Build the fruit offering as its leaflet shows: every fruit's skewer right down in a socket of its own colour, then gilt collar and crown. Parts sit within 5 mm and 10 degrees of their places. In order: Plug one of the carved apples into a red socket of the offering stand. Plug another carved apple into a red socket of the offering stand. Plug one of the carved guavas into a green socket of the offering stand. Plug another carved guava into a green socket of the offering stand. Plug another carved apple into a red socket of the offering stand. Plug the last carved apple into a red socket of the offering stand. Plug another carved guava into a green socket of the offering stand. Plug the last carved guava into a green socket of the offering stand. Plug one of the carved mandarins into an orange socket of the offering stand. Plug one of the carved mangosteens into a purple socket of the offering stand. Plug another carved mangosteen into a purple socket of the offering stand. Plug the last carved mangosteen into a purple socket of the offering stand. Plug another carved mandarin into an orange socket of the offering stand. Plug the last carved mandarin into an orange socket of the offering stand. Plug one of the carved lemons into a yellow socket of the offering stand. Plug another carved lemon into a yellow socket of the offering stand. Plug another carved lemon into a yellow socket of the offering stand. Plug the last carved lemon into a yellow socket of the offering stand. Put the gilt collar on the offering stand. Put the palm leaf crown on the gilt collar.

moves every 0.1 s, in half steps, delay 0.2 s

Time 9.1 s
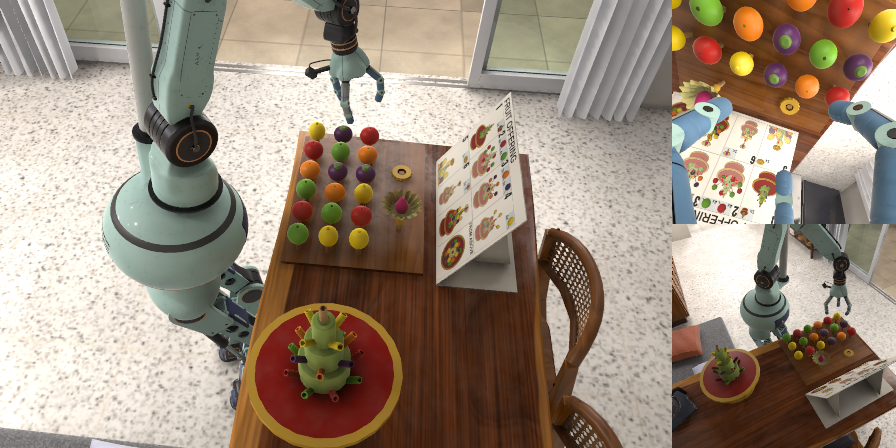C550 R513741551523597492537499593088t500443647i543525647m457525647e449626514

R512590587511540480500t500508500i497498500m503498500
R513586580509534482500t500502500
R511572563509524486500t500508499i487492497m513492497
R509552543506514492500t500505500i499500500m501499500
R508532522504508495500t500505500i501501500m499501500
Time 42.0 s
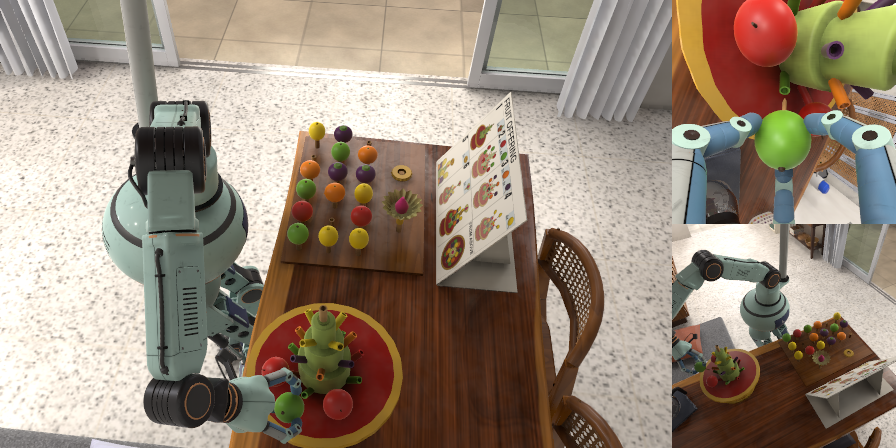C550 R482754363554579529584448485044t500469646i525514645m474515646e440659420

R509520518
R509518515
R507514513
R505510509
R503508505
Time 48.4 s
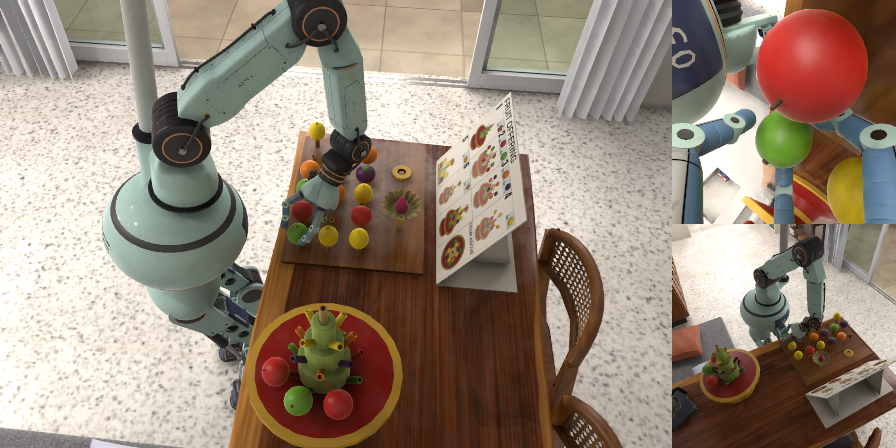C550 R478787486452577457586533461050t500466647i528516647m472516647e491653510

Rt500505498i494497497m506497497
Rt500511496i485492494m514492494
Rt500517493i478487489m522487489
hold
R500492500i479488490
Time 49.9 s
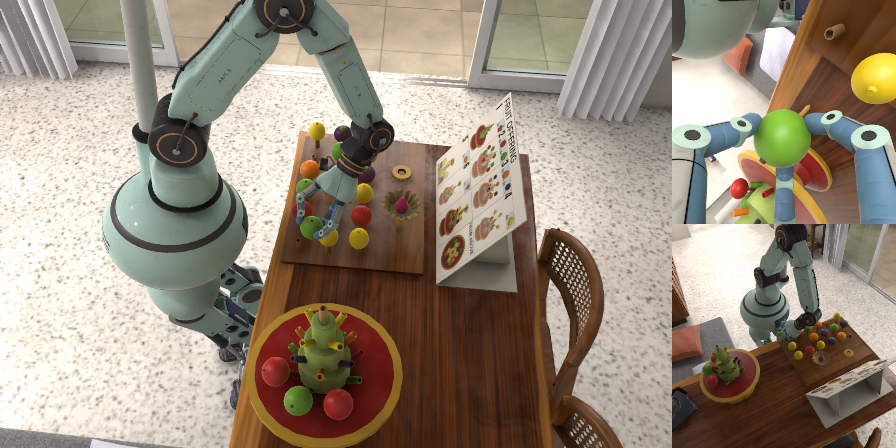C550 R492761467449577460586547480043t500470646i525514646m476515646e478639496

R568466390514478514500
R565468391514478514500i478489490
R562472388514478514500
R558474384514478514500
R553478381516478515500
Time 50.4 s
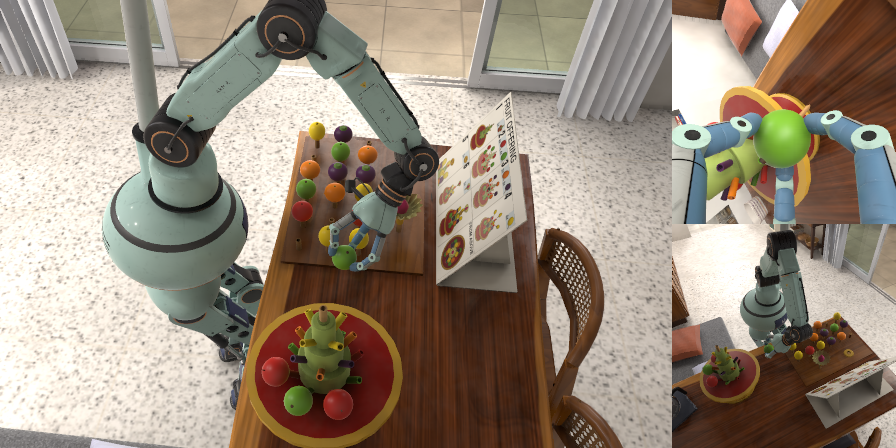C550 R510752439447576462580559506042t500470646i525514646m475515646e483644482

R549484380517478514500
R544490376516478513500
R535496374516478513500
R529502372519476515500
R522508371519476515500
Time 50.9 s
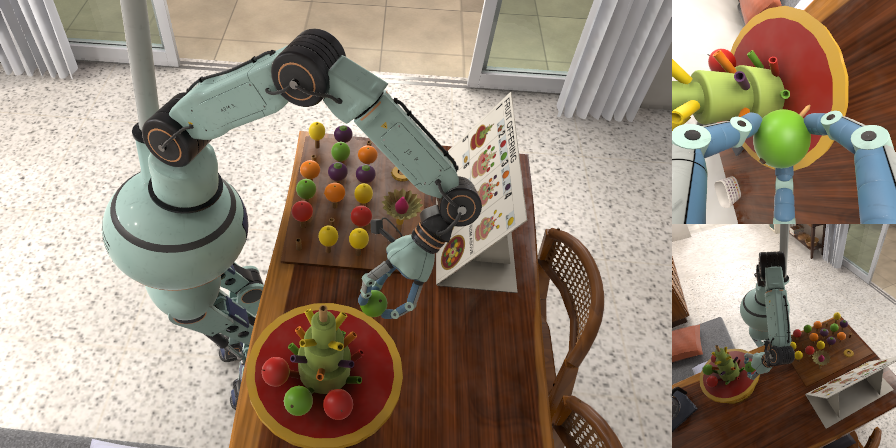C550 R522748406444575464569566531042t500470646i525514646m475515646e491658465

R513516376517476514500
R503522394514480511500
R496522425509486508500
R494518459505492504500
R494514485
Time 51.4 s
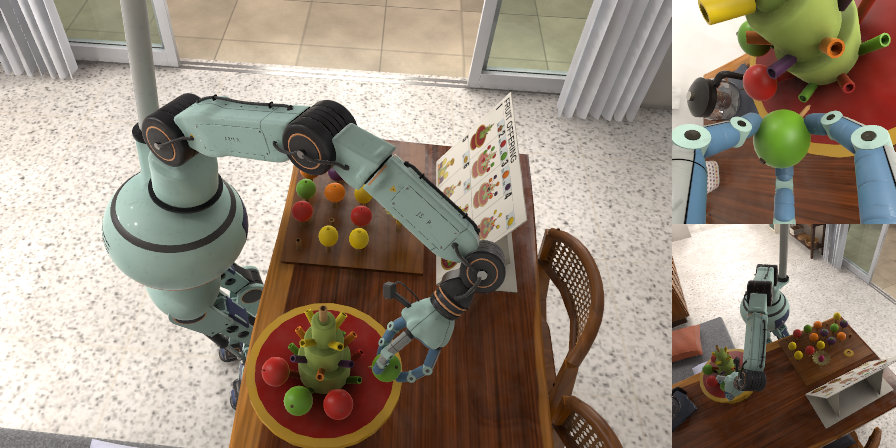C550 R526751377442574466554566552042t500470646i525514646m475515646e494679448

R496510499
hold
hold
R500500500500498500500
hold
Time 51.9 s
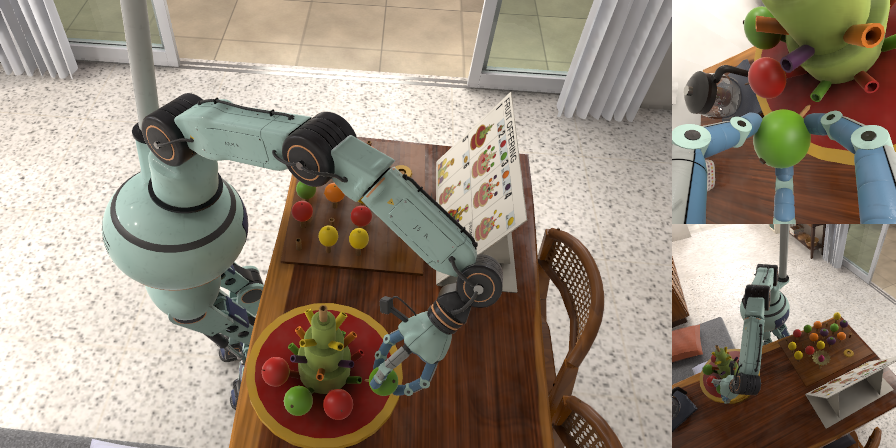C550 R524753376442574465552566553042t500470646i525514646m475515646e494680446

hold
R495508506497498503500
R490516510498496506500
R486518511
R482518509
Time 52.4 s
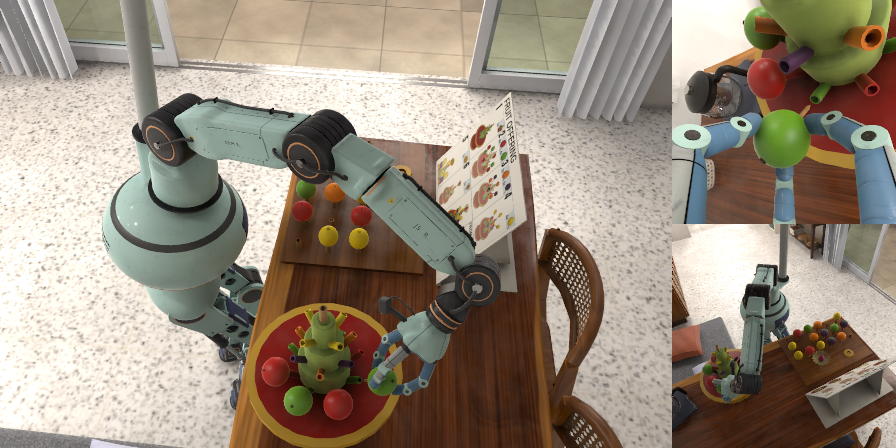C550 R523755377441572463550568554042t500470646i525514646m475515646e494679448

R482520509
R482518509
R487514507
R491510505
R495508503
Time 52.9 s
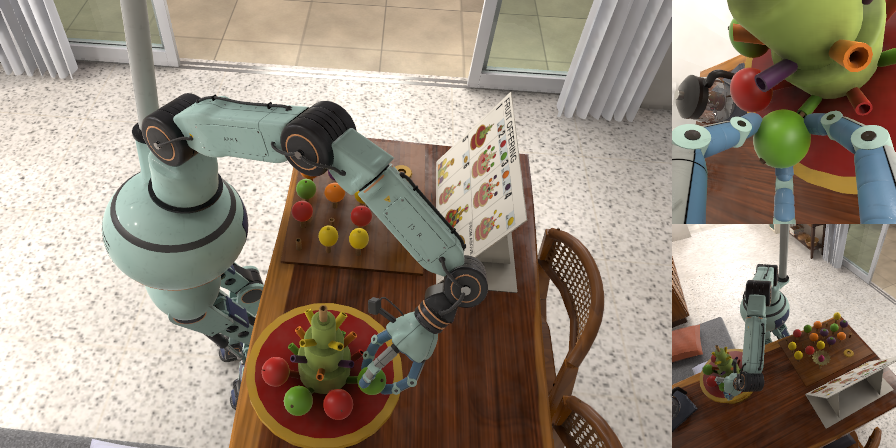C550 R519760379441572463549568554042t500470646i525514646m475515646e493675449

R496504502
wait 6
R497502500
hold
hold
Rt500513496i484492494m516490493
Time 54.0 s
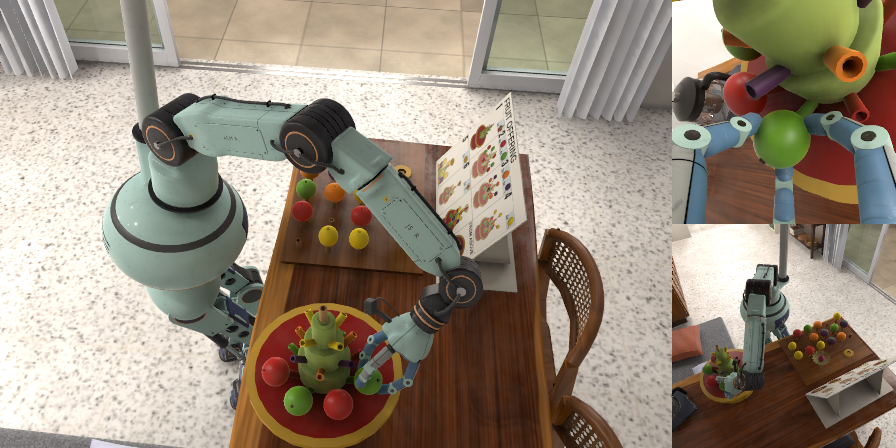C550 R518761380441572463549568554042t500469646i524514646m475514646e493675449

Rt500504499i494497498m506496498
Rt500499500i501500500m499500500
Rt500497500i503501500m498502500
Rt500495500i504502500m496503500
Rt500491500i510506500m492505500
Rt500494500i508505500m492505500
Rm495503500
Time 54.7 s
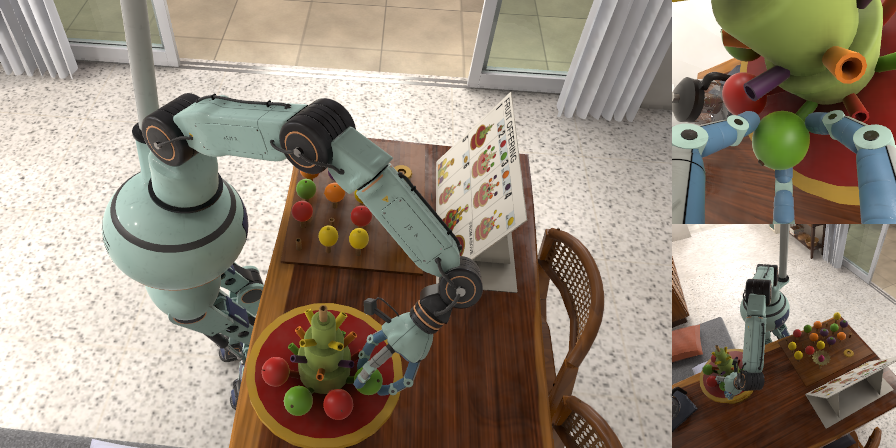C550 R517761380441572463549568554051t500465647i528516646m471517647e493675449

R503498500m499501500
R511488506
R518478512
R525470520
R529468534497502497500
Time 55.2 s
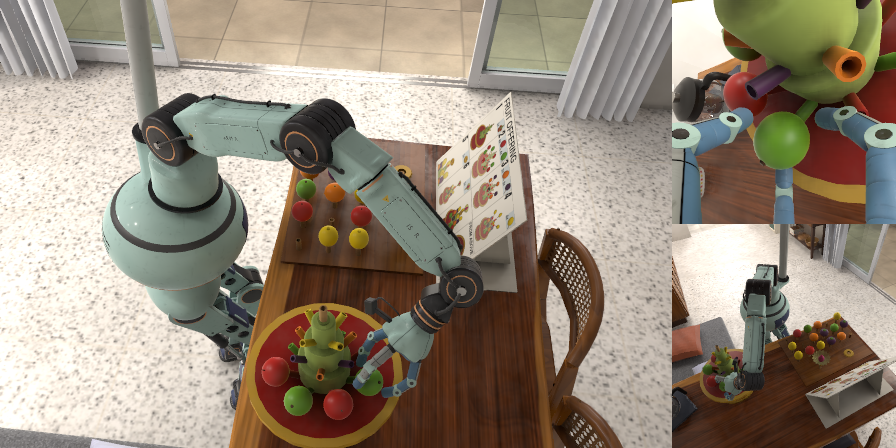C550 R519759381441572463549568554064t500460647i535520646m465520647e493675450

R525476564495506491500
R517486591491510482500
R507492609487516474500
R500496621485520467500
R493498626486524463500
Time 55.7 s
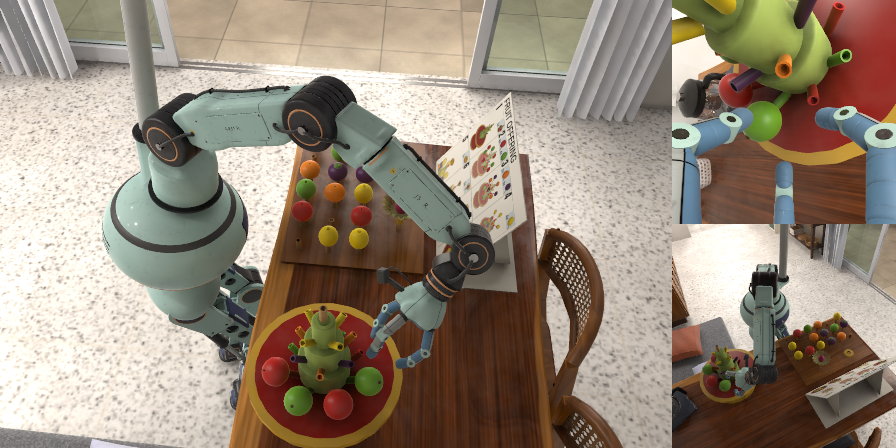C550 R525754397446575462558566547064t500460647i535520646m465520647e492662462

R488500626487526461500
R482504624489526460500
R477508620490526461500
R476510622492528462500
R476514622493528464500
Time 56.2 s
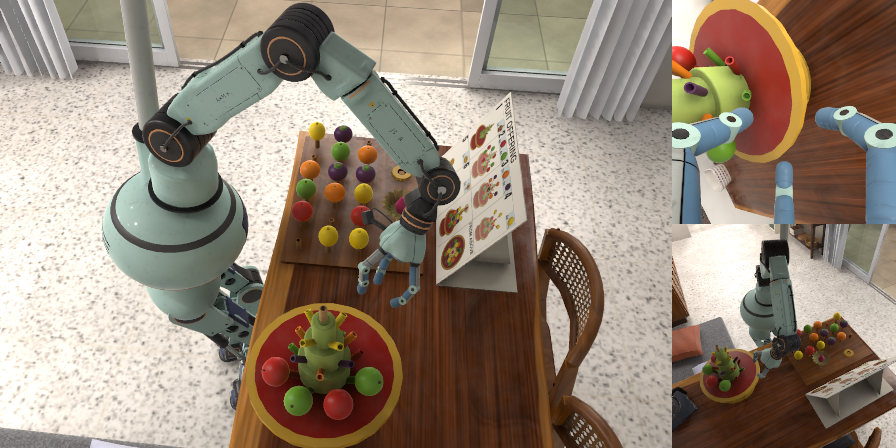C550 R522754430466586461586545523064t500460647i535520646m465520647e480642481

R479520622495526465500
R481526621496526466500
R484530621498524468500
R488532619500524469500
R491534619501522470500
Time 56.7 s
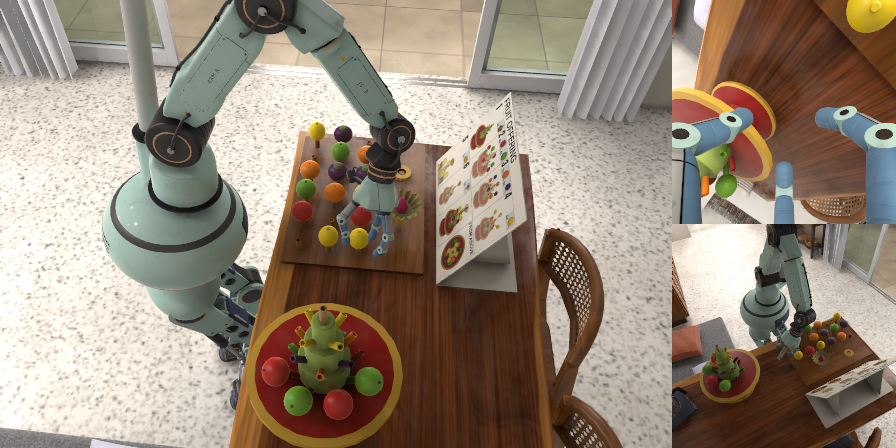C550 R516759463486591461599514498064t500460647i535520646m465520647e470633496

R497538618501522470500
R501540617503520471500
R503540611503516477500
R502536589503512484500
R504530565502508488500
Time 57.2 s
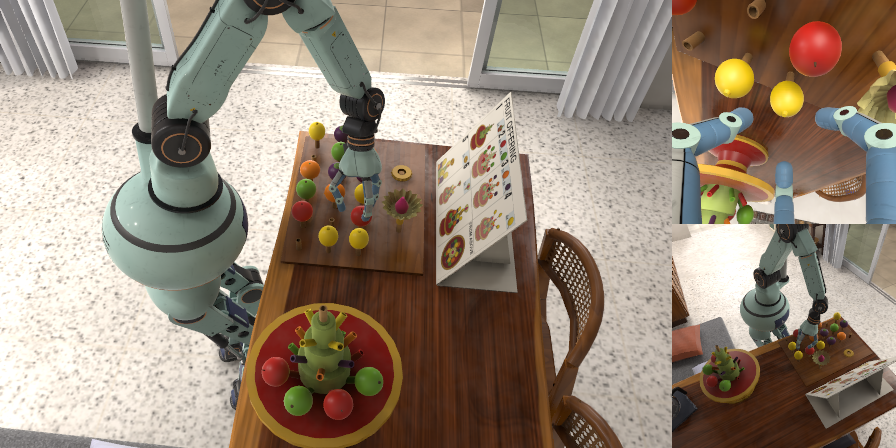C550 R514769495503592461597488478064t500460647i535520646m465520647e471636510

R505520532502504494500
R504514508
hold
hold
R500500500
